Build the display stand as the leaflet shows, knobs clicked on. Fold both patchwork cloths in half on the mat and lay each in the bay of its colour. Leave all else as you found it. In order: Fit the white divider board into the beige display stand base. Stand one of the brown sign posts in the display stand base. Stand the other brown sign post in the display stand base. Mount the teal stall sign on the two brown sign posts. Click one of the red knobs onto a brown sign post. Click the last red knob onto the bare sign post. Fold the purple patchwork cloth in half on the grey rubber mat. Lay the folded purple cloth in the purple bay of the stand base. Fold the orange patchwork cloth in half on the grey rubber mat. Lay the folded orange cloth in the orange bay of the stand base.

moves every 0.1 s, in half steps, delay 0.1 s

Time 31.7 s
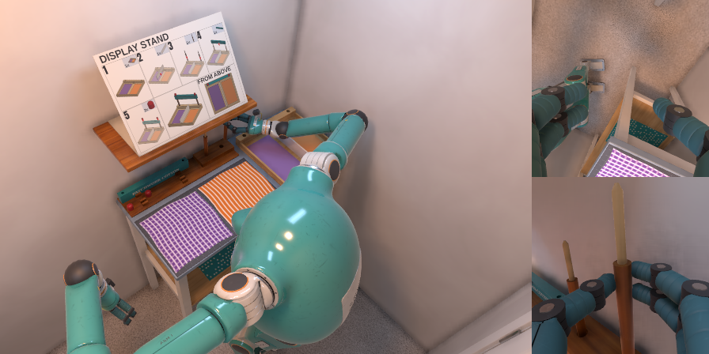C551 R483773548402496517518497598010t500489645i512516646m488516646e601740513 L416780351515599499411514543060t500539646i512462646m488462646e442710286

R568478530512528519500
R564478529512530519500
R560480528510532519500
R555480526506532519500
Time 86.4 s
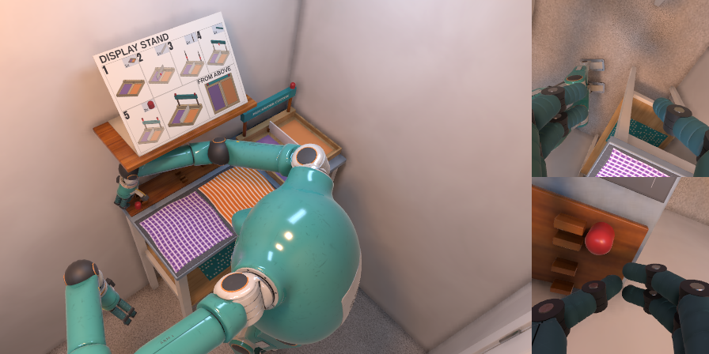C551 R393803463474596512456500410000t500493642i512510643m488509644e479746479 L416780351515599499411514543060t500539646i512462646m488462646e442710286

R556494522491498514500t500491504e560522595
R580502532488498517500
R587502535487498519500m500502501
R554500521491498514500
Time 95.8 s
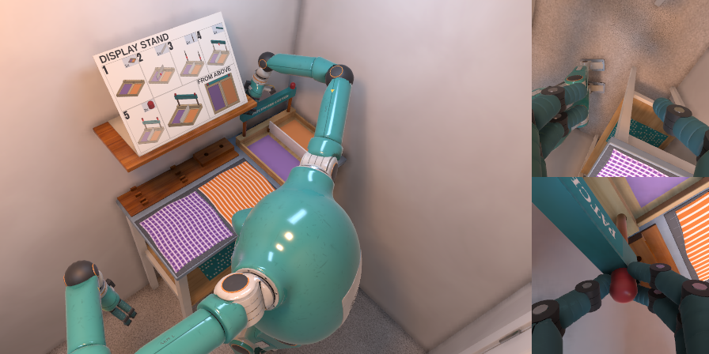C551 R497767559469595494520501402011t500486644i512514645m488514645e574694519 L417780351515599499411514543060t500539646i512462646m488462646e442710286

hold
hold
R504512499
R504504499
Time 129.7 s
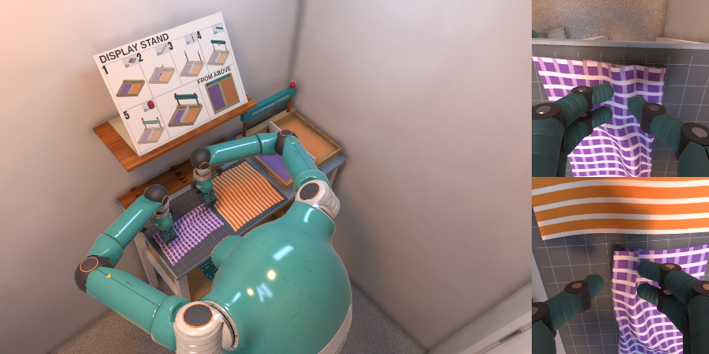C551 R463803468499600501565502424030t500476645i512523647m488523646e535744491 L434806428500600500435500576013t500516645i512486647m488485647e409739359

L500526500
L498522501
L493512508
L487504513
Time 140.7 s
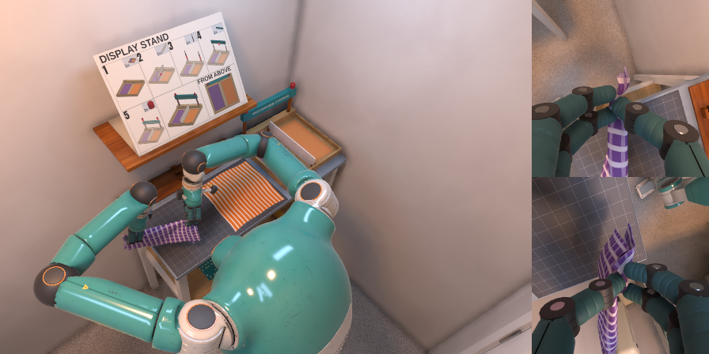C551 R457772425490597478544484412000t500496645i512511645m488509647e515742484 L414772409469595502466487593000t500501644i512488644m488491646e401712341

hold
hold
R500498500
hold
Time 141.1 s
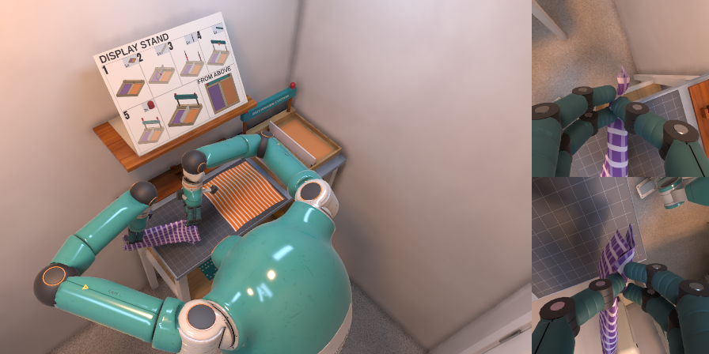C551 R457772425490597478544484412000t500496645i512511645m488509647e515742484 L414772409469595502466487593000t500501644i512488644m488491646e401712341

hold
hold
hold
hold
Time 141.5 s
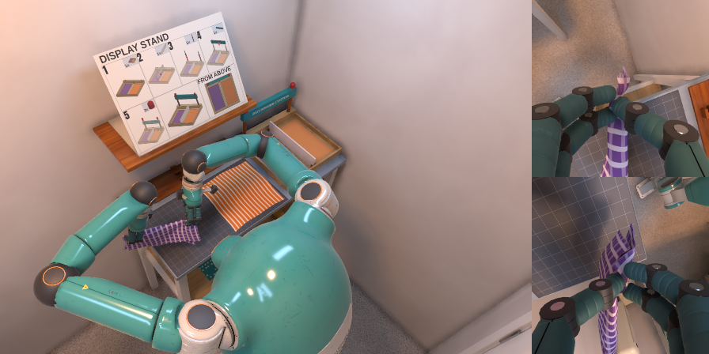C551 R457772425490597478544484412000t500496645i512511645m488509647e515742484 L414772409469595502466487593000t500501644i512488644m488491646e401712341

hold
hold
hold
B500499498
B499496490
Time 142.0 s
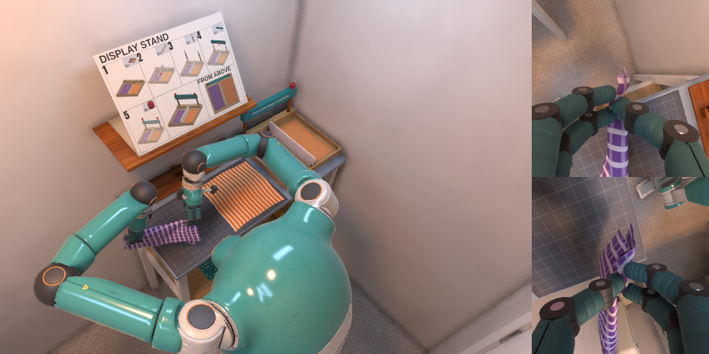C551 R457772425490597478544484412000t500496645i512511645m488509647e515742484 L414772409469595502466487593000t500501644i512488644m488491646e401712341

B498492480
B497489469
R503500503 B495485460
B494481451
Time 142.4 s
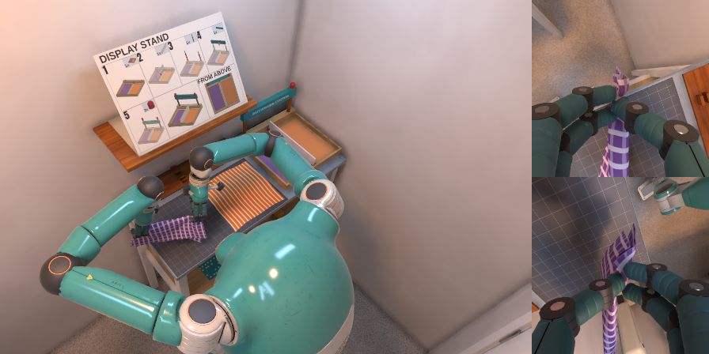C551 R463772430489597478539484409000t500496645i512511645m488509647e525742486 L420772417469595504472487595000t500501644i512488644m488491646e402712349

B493478443
B492476436
B491474430
B491472425
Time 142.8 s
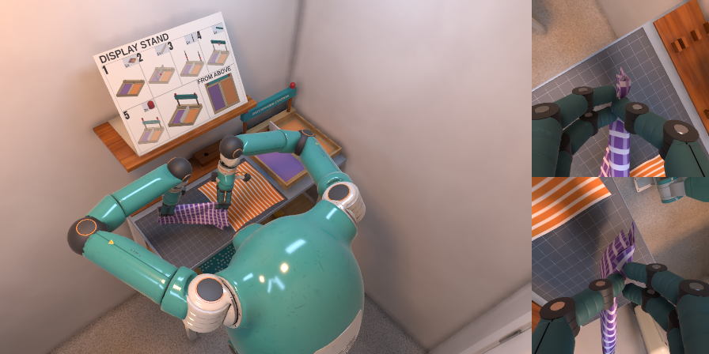C551 R484772445486597481523484404000t500496645i512511645m488509647e554742489 L439772439470595509488487598000t500501644i512488644m488491646e410712375

B491471422
B490471421
B490471422
B490471423
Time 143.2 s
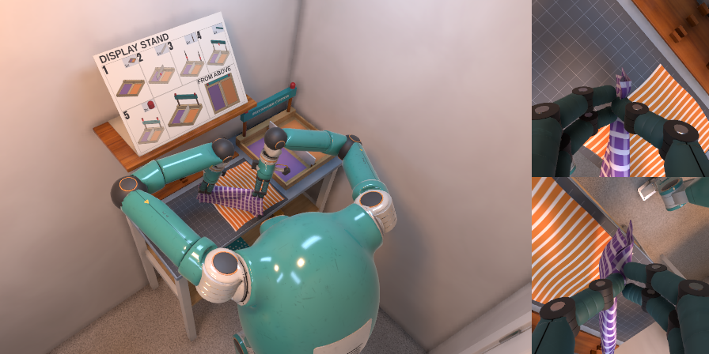C551 R516772459481597484500484401000t500496645i512511645m488509647e595742486 L471772463473595516512487598000t500500644i512488644m488490646e428712408

B491473427
B491474431
L498500499 B492476435
B493479442
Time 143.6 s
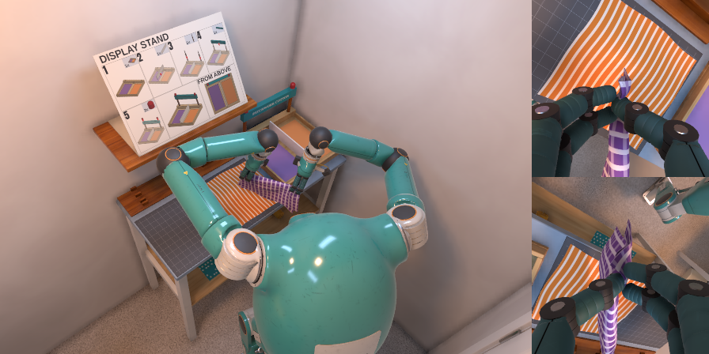C551 R549772464478597489478484404000t500496645i512511645m488509647e632742473 L506772479477595521534487593000t500500644i512488644m488490646e452712435

B494482451
B496485461
B497488470
B498492480
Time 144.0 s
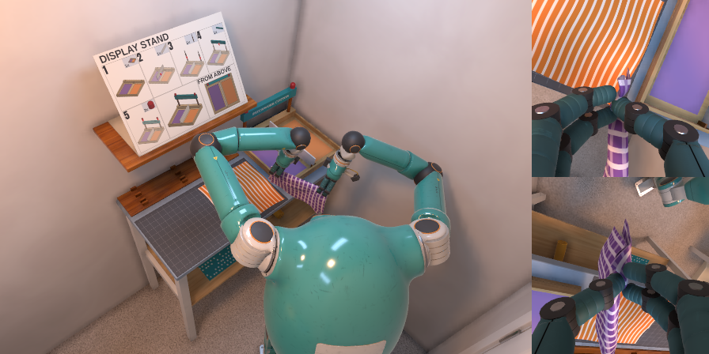C551 R572772463477597493463484408000t500496645i512510645m488509647e655742459 L532772485481595525548487587000t500500644i512488644m488490646e472712450

B499497490
hold
hold
hold
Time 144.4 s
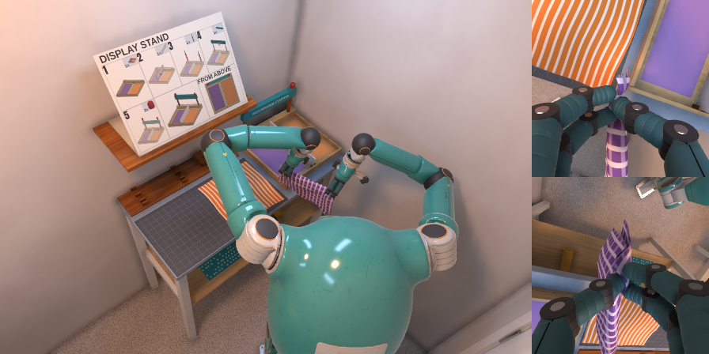C551 R578772463476597494460484410000t500496645i512510645m488509647e661742455 L538772486482595526551487585000t500500644i512488644m488490646e477712453

hold
hold
hold
hold
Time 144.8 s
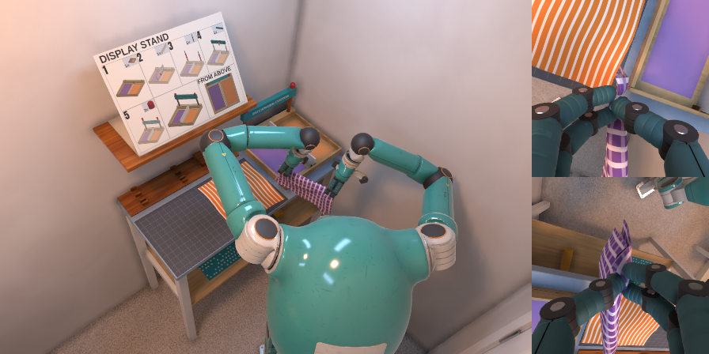C551 R577772463477597494460484410000t500496645i512510645m488509647e660742455 L538772486482595526551487585000t500500644i512488644m488490646e477712453

hold
hold
hold
hold
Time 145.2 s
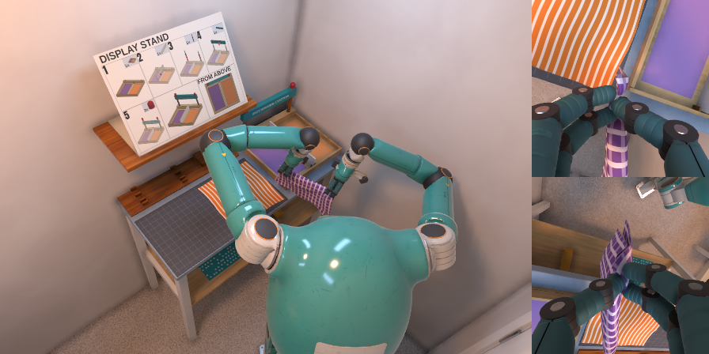C551 R577772463477597494460484410000t500496645i512510645m488509647e660742455 L538772486482595526551487585000t500500644i512488644m488490646e477712453

hold
hold
hold
hold
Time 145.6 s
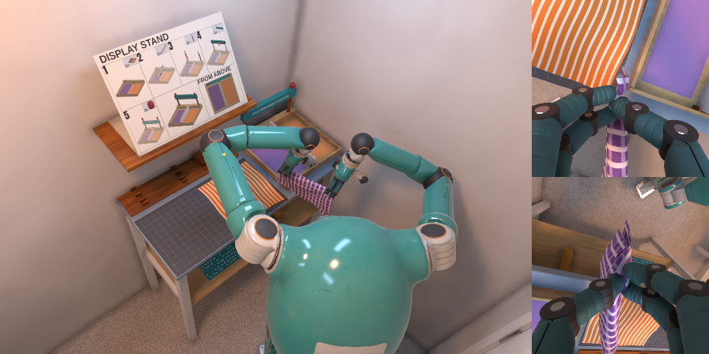C551 R577772463477597494460484410000t500496645i512510645m488509647e660742455 L538772486482595526551487585000t500500644i512488644m488490646e477712453

hold
hold
hold
hold
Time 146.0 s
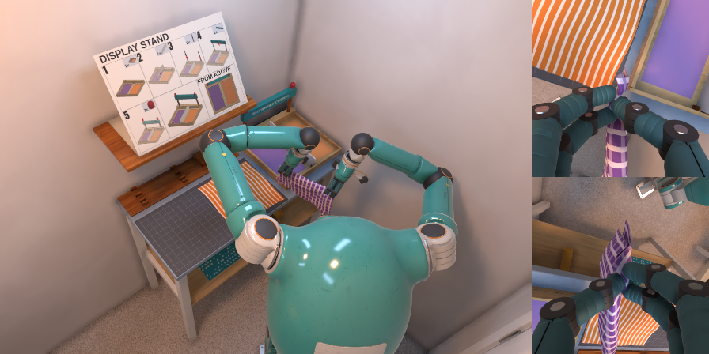C551 R577772463477597494460484410000t500496645i512510645m488509647e660742455 L538772486482595526551487585000t500500644i512488644m488490646e477712453

hold
hold
R474504516506504500500 L478504522500504508500
R443508531512510502500 L453510543498510518500
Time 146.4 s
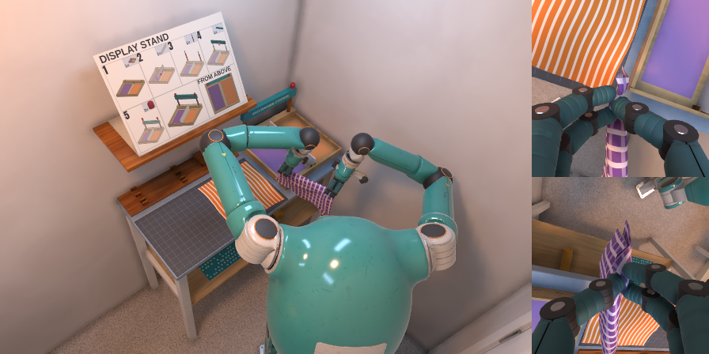C551 R577772463477597494459485410000t500496645i512510645m488509647e659741456 L538772486481595526551487585000t500500644i512488644m488490646e476712453

R421512543518514502500 L435514559498514524500
R413512548522516502500 L427514569497516528500
R409512550522518502500 L425514571497516528500
R407512550522518502500 L425514571497516528500
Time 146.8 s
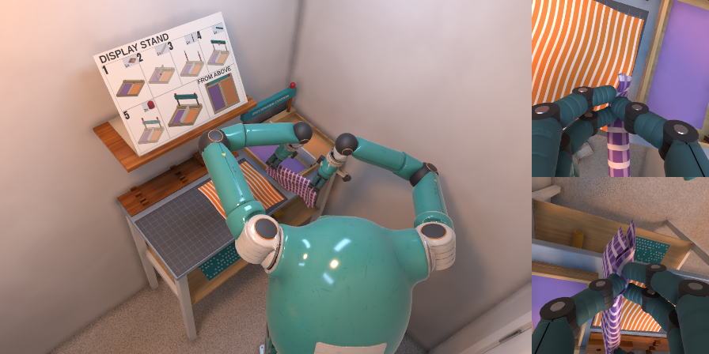C551 R562774472475597507452494413000t500496645i512510645m488509647e647741460 L525774498469591526560498580000t500500644i512488644m488490646e476712453

R407512550522516504500 L425516571497516530500
R407514552522516504500 L425516571497516530500
R407514552524518502500 L425516571497516528500
R413516552522518502500 L429518571500516526500
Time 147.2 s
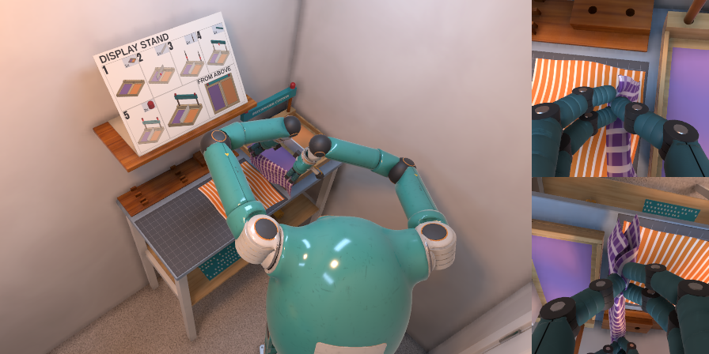C551 R539777485476593528439508421000t500497645i512510644m488509647e623739462 L506778515451583528568516571000t500500644i512488644m488490646e478714454

R435526557518516502500 L449526573502514520500
R467536561512514500500 L477538572504510510500
R507544558504512498500 L511544566506506498500
R537550553498508496500 L535548555508502488500
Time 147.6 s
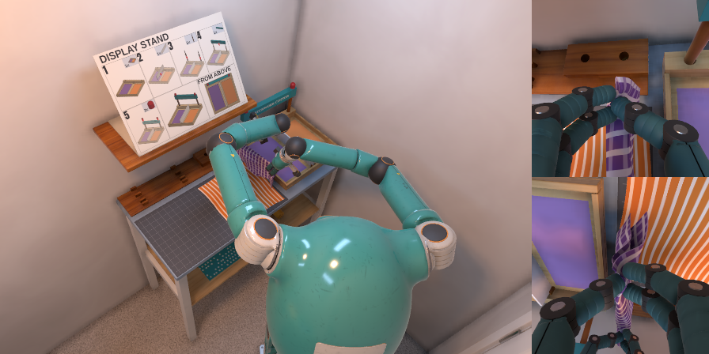C551 R527782496479589540431516429000t500497645i512510644m488509647e613739460 L497783530445577533572524566000t500500644i512488644m488490646e483719456

R549550547494506494500 L545546547510502480500
R551546545490506492500 L545544543512502476500
R549542541490508492500 L541538541513502472500
R545536537490508492500 L537536537511502470500
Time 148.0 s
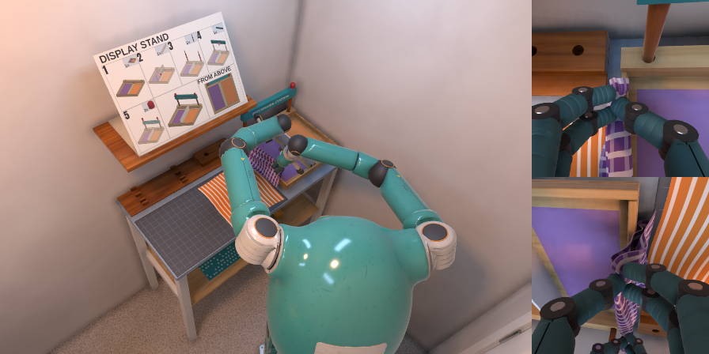C551 R536793507486592537428516432000t500497645i512510644m488509647e615743460 L506793541455581539575510566000t500500644i512488644m488490646e491727459

R543534537490508492500 L535532537511502470500
R541534537490508492500 L537532537510502474500
R541532535492506494500 L535530535508502478500i500507497m500516493
R539528535494504494500 L533530533506502482500
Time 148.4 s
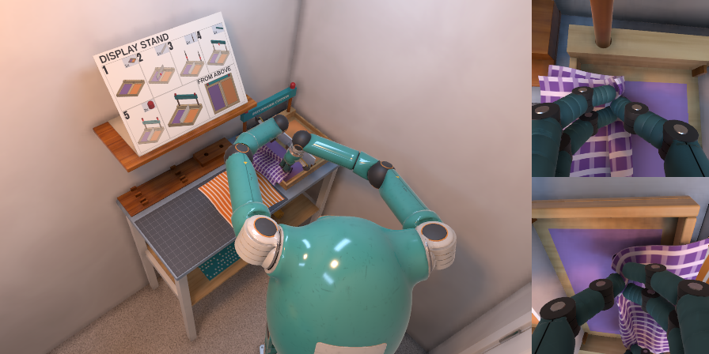C551 R546801515494595531425516435000t500497645i512510644m488509647e614744460 L515801549474585545575489565000t500500644i512488644m488490646e495733459

R535526531494504496500 L531526533504502484500
R532524527496504496500 L527522529504502488500
R520514516 L516514516
L504506504502500498500
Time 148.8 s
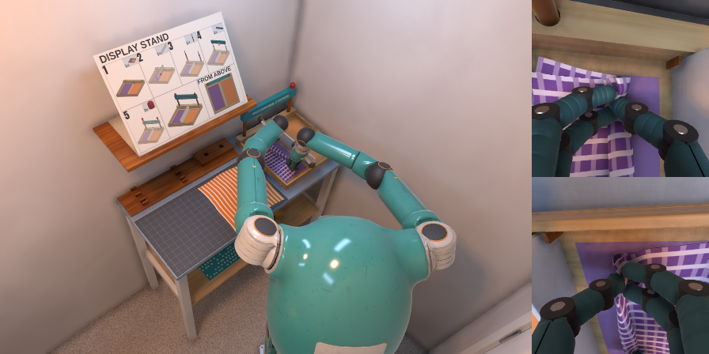C551 R554806522498596527424516437000t500497645i512510644m488509647e613744459 L522806556485586548574477563000t500500644i512488644m488491646e506739460

L500502500
hold
R502502500
hold
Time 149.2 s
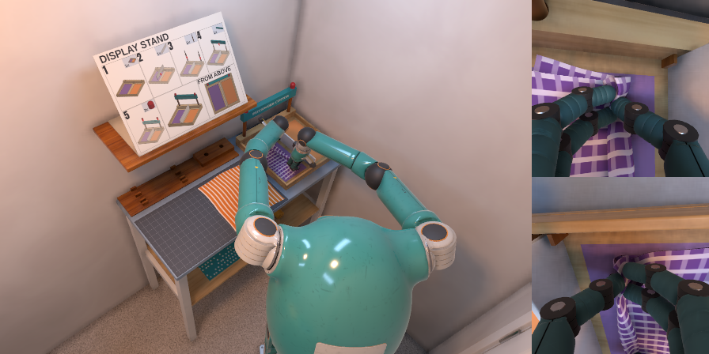C551 R554807523498596527424516437000t500497645i512510644m488509647e613745459 L523807557486586549574476563000t500500644i512488644m488491646e507740460

R502498500t500516491i500492497m500485493 Lt500487492i500506498m500514494
R500496500t500504496i500499500m500494497 L500498500t500499497i500501500m500505497
R500494500t500489499i500506501m500506499 L500496502t500514501i500495502m500494500
R500494500t500483500i500510502m500511499 L498496502t500520502i500492502m500489500
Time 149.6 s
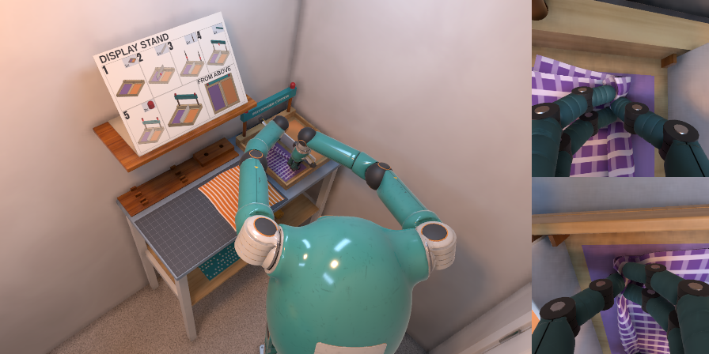C551 R555807523498596527424516437000t500496645i512510644m488509647e613745459 L523807557486586549574476563000t500501643i512488644m488491646e507740460

R500492500t500482501i500511502m500512500 L500494500t500521502m500488501
R498492500t500490501i500506501m500508500 L502492500t500511501m500493501
R500490500m500503501 L500490500t500503500
R500484500 L500484500
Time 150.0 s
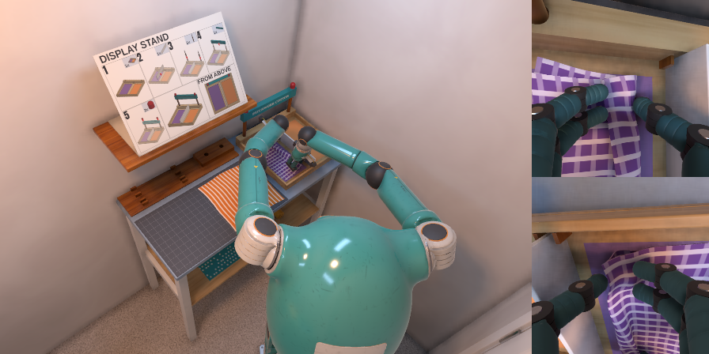C551 R555805523498596527424516437024t500479645i512520646m488520646e613744459 L523805557486586549574476563024t500522645i512481646m488480646e506739460

R502472502t500501500 L500472502
R502456502 L504456502
R502450502 L504448502
R504452502 L502452502
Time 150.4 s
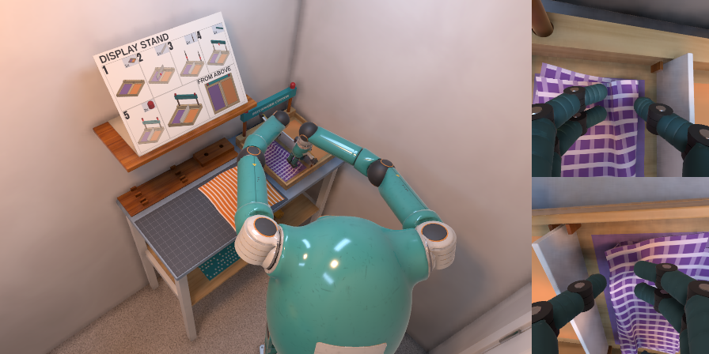C551 R555797523498596527424516437024t500479645i512520646m488520647e615740461 L523798557486586549574476563024t500521645i512480646m488480647e504734460

R502464502 L502466502
L500482502
hold
R500500500
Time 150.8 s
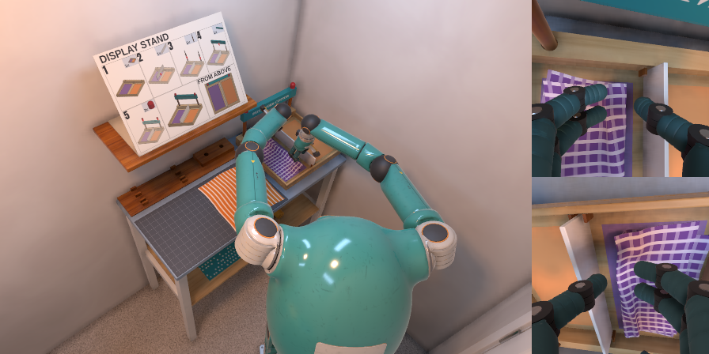C551 R555791523498596527424516437024t500479645i512520646m488520647e615737461 L523791557486586549574476563024t500521645i512480646m488480647e503731461

hold
hold
R518500486496490498500t500496500i500503500m500503499 L516500476496488496500t500504500i500496500m500496500
R537498473494478498500t500488500i500512500m500512499 L533502453492478492500t500512500i500488500m500488500
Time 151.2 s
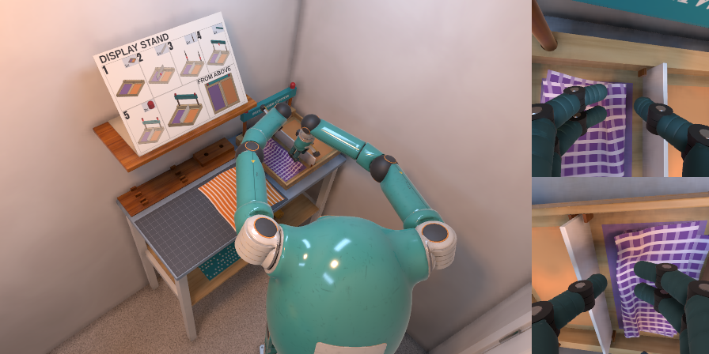C551 R555791523498596527424516437024t500479645i512520646m488520647e615737461 L523791558486586549574476563024t500521645i512480646m488480647e503731461

R553498459494470496500t500482500i500517500m500517500 L545500435488470492500t500517500i500483500m500483500
R561498451492464496500t500486500e590504502 L551502423486464490500i500486500
R563500449492462496500 L552502417486464488500
R563500451490462494500 L548504415486464486500
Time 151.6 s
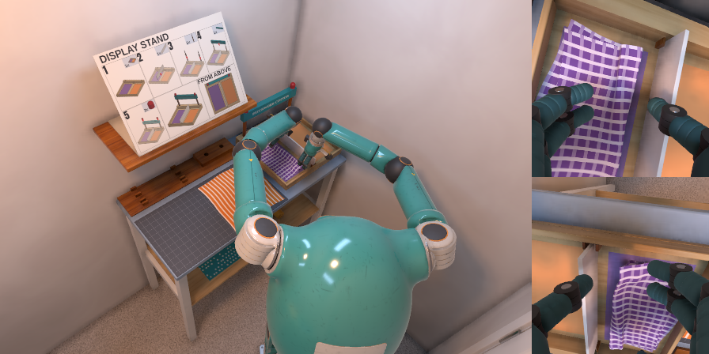C551 R567791514495598521442515420056t500463645i512536646m488536647e636739462 L534792542482591537554477581056t500537645i512464646m488464647e500728461

R559502457490462494500 L544506413484462486500
R557504461490462494500m500501500 L542506411484462486500
R557506465490462494500 L540506413484464484500
R555506467490460494500 L538506411484466484500
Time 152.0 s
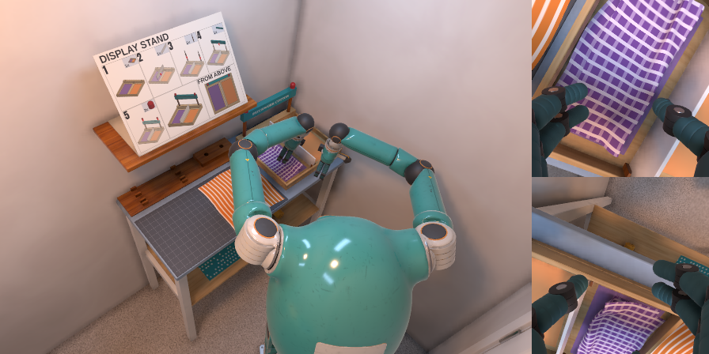C551 R579791505495599515465512407059t500461645i512537646m488537647e647740460 L542793524483595524531482593059t500539645i512463646m488463647e498729460

R551508471490462494500 L534508411484466484500
R548510475490464494500 L530508409484466484500
R544512479490464494500 L528508409484466484500e472512491
R540512483490464494500 L526508412486468484500e472512491
